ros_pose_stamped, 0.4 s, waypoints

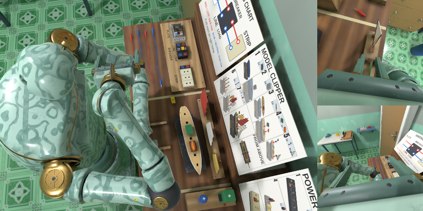R 288 96 492, 11 91 -40, 99 -7 12, 110. L 315 -170 35, 0 -52 -85, -100 0 0, 29. Base. Camera 372 -375 1225, 2 37 -93, 99 -14 -3
right_pose: {position: {x: 0.2883, y: 0.0964, z: 0.4922}, orientation: {x: -0.589, y: -0.595, z: -0.432, w: 0.337}}
right_gripper: {position: 0.1100}
left_pose: {position: {x: 0.3151, y: -0.1704, z: 0.0350}, orientation: {x: 0.681, y: -0.680, z: 0.191, w: 0.193}}
left_gripper: {position: 0.0291}
base: {forward: 0.0000, left: 0.0000, turn_left: 0.000}

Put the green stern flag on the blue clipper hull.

right_pose: {position: {x: 0.2885, y: 0.0963, z: 0.4921}, orientation: {x: -0.589, y: -0.595, z: -0.432, w: 0.337}}
left_pose: {position: {x: 0.3155, y: -0.1702, z: 0.0356}, orientation: {x: 0.681, y: -0.680, z: 0.191, w: 0.193}}
left_gripper: {position: 0.0000}
base: {forward: 0.0001, left: -0.0002, turn_left: 0.000}
